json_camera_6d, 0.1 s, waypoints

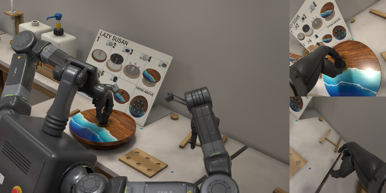R 176 142 1448, -8 89 46, 47 -37 80, 47, tips 15 4 123, 15 89 124, 6 43 74, -10 40 66, -22 39 60. L -154 72 1619, -8 89 45, -40 38 -83, 31, tips 15 -25 124, 24 -71 125, 5 -71 125, -10 -40 61, -21 -40 55. Camera 890, 7 -89 -45
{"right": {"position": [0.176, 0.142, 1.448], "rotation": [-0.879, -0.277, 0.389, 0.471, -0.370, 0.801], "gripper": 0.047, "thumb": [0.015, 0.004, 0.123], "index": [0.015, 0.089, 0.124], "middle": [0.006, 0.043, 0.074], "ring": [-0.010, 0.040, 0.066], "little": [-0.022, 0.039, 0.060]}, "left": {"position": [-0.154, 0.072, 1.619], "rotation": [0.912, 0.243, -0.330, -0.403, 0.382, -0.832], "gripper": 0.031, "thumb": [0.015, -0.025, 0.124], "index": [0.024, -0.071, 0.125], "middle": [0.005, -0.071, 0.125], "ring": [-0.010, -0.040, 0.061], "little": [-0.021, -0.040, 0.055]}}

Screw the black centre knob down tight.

{"right": {"position": [0.177, 0.141, 1.448], "rotation": [-0.877, -0.282, 0.389, 0.474, -0.374, 0.797], "gripper": 0.046, "thumb": [0.014, 0.004, 0.123], "index": [0.015, 0.090, 0.124], "middle": [0.006, 0.043, 0.074], "ring": [-0.010, 0.041, 0.066], "little": [-0.021, 0.039, 0.060]}, "left": {"position": [-0.154, 0.072, 1.621], "rotation": [0.299, 0.450, -0.842, -0.951, 0.074, -0.299], "gripper": 0.017, "thumb": [0.017, -0.049, 0.116], "index": [0.022, -0.057, 0.122], "middle": [0.006, -0.059, 0.121], "ring": [-0.010, -0.041, 0.057], "little": [-0.021, -0.040, 0.052]}}
